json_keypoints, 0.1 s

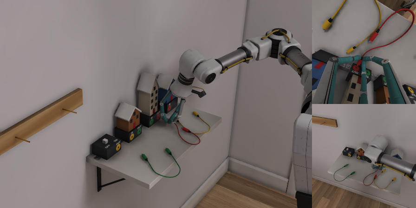R 640 -158 26, 29 1 -96, 9 99 4, 4, tips 0 -17 198, 2 -1 199, -5 2 201. Base. Camera -213 1381 1095, 44 -75 -49, -85 -53 3
{"arm": {"points": [604.9, -159.1, 140.7, 639.0, -170.2, 25.5, 641.3, -146.3, 26.4], "thumb": [0.0, -17.0, 198.5], "index": [2.3, -1.2, 198.9], "middle": [-5.2, 2.3, 200.7]}, "base": [0.0, 0.0, 0.000]}

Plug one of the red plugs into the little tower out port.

{"arm": {"points": [614.5, -159.5, 140.4, 648.2, -170.9, 25.0, 651.0, -143.9, 26.3], "thumb": [0.0, -11.5, 197.1], "index": [-7.9, -4.3, 195.2], "middle": [8.0, -4.8, 195.3]}, "base": [0.0, 0.1, 0.000]}
